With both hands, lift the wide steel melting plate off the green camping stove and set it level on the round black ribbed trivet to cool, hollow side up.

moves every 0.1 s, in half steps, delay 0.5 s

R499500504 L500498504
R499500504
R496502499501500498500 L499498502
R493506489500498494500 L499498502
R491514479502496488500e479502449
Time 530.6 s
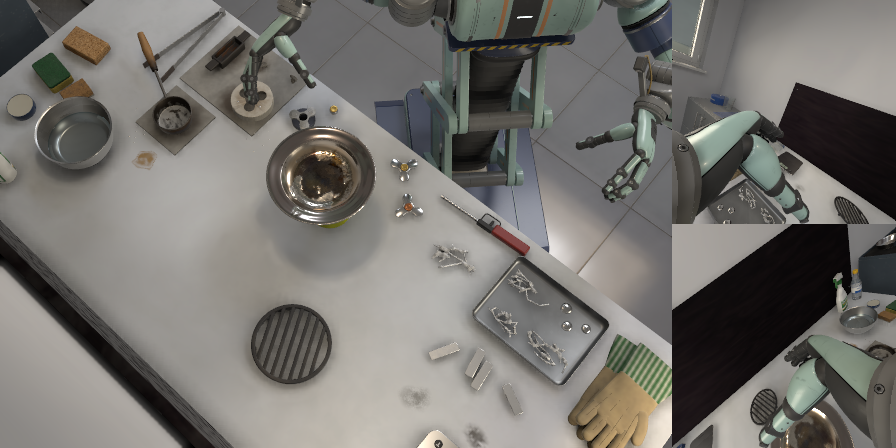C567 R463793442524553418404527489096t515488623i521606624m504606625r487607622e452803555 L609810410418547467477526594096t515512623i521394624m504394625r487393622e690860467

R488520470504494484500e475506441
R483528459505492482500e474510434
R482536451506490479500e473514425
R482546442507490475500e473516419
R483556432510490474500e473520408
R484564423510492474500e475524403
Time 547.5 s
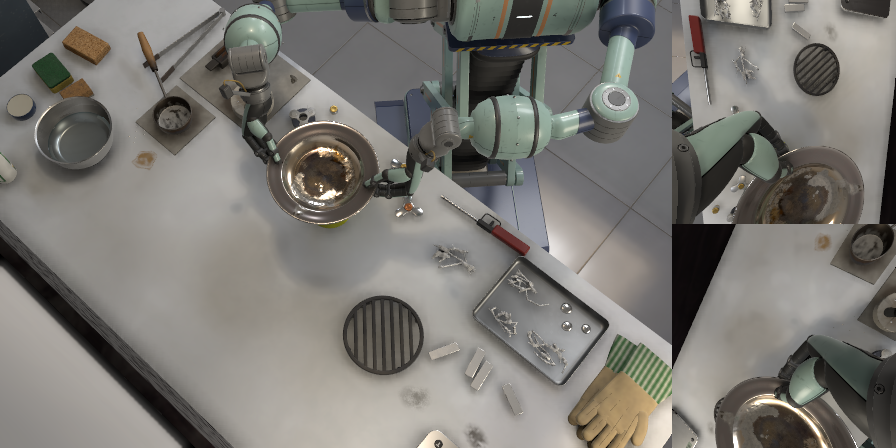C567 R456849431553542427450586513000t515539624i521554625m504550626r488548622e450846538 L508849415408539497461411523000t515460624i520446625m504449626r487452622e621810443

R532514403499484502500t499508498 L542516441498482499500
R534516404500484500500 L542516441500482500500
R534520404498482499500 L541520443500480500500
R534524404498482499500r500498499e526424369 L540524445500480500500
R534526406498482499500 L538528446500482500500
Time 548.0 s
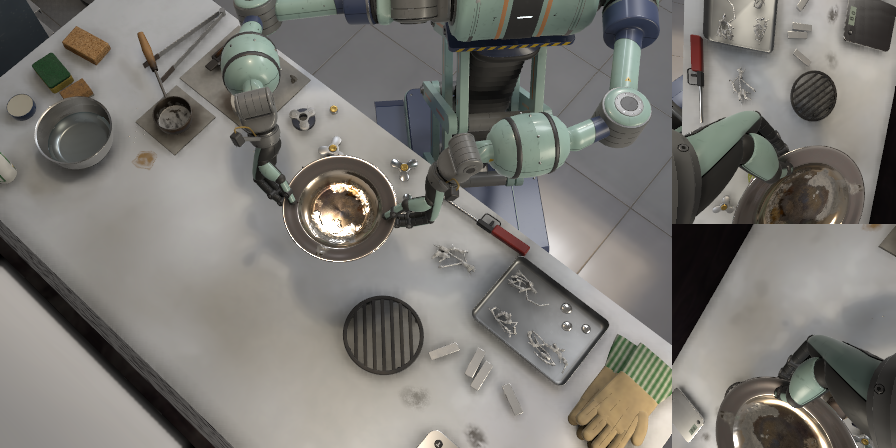C567 R465851406563542434449586506000t515539624i521553625m504550626r488548622e443830519 L519851398409539485458411519000t515461624i521446625m504449626r487452622e627812441

R537534403498482499500 L538532446498482499500
R537538403500482500500 L537538448499482497500
R535542413499484502500 L536542450500482500500
R532548420497486501500 L532546454500484500500
R530556428498486499500 L530556460500486500500
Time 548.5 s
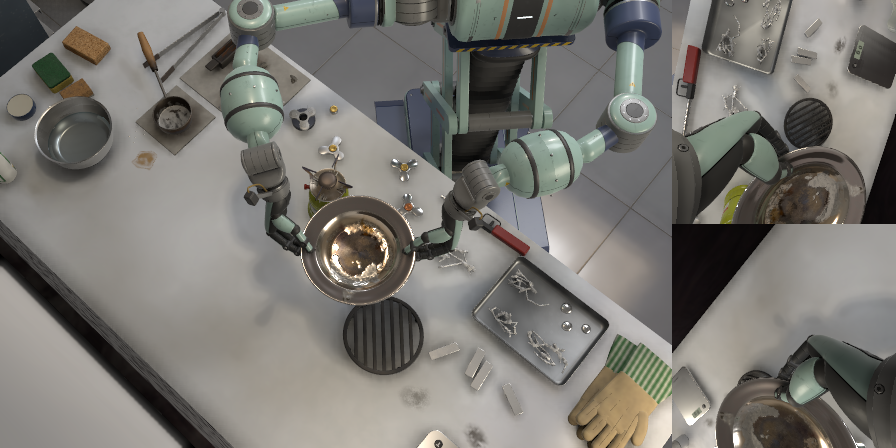C567 R474857381573541445449586497000t515538625i521553625m504550626r487547622e446811494 L529857381413539470456411511000t515461624i521446625m504450626r487453622e630816440

R526562437498488499500 L525564469500488500500
R522572453500492500500e586556402 L523574474499490497500
R517580468500496500500 L518580481499492497500
R512576481497498501500 L514576490500496500500
R506568496 L509566499
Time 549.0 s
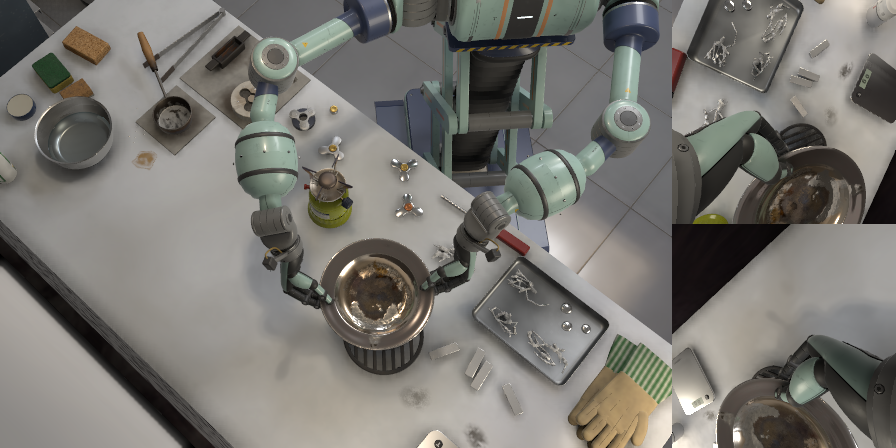C567 R483870358580541457450586489000t515538625i521553625m504550626r487547622e460812466 L537869366418539458455411505000t515461624i521446625m504450626r487453622e628823441

R503552503 L507552505
R502536507 L505538508
R501524509 L505524510
R501514509 L504516512
R500510511500500500500 L504508512
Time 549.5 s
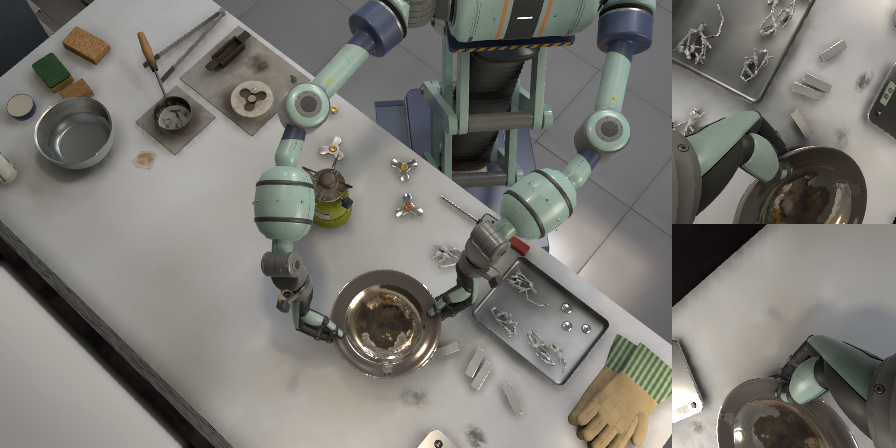C567 R488890348583541461451586487000t515538625i521553625m504550626r487547622e473824453 L541890360421540453454411502000t515461624i521446625m504450626r487453622e623835444

R500504511 L504504512
R500502511 L504502512
R500498511
Lt500492498i500502499m500501499
hold
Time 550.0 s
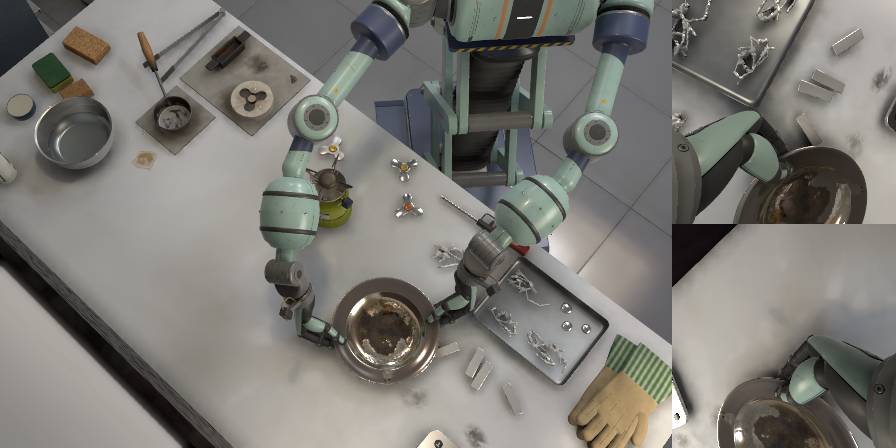C567 R488898348583541461451586486000t515538625i521553625m504550626r487547622e477830451 L541898359421539453454411502000t515461624i521446625m504450626r487453622e620840446

Lt500491498
Rt501509497
hold
R505496510t500505498i500498499m500499499r500499500 L504500512t500495499i500501500
R505498510t499500500i500499500m500499500r500499500 Lt500500499i500501500m500501500
R503498510t500499500i500501500m500501500r500501500 Lt500500499i500499500m500499500r500499500
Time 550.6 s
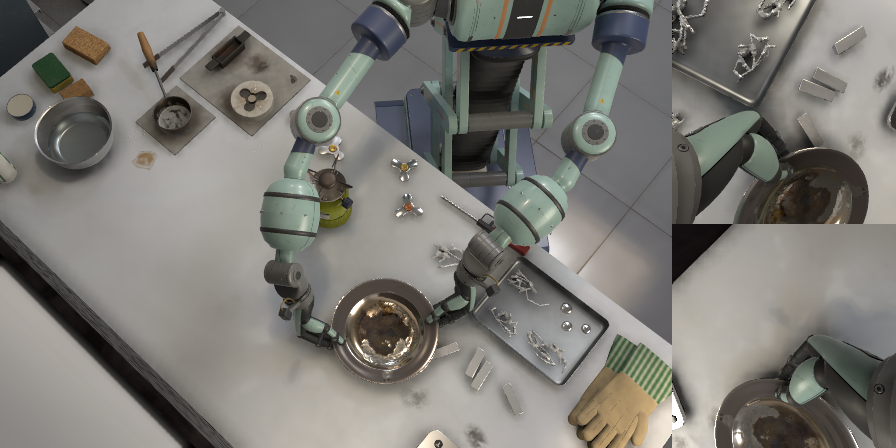C567 R487899348583541461451586486000t515538625i521553625m504550626r487547622e477831451 L541898359421539453454411503000t514463625i521448624m504450625r487453622e619840446

R500496511i500501500m500501500 L503498514t500500499m500498500r500498500
R494494515t500499500i500502500m500502500r500502500 L505494521t500499500i500498500e501498503
R484490520i500502500m500502500r500502500 L511490534500504500500t500499500i500498500m500498500r500498500
R473488526t500496500i500505500m500505500r500506500 L515488544500508500500t499502499i500494500m500495500r500495500
R464486533t500493499i500508500m500511500r500512500 L517486551498510499500t499506499i500490501m500488500r500488501e551516496
R454482536t500491499i500511500m500513500r500515500 L518480554498516499500t499510499i500487501m500485500r500486500
R446476540t500490500i500511500m500513500r500515500 L519472552500520500500t500511500i500487501m500485501r500484500
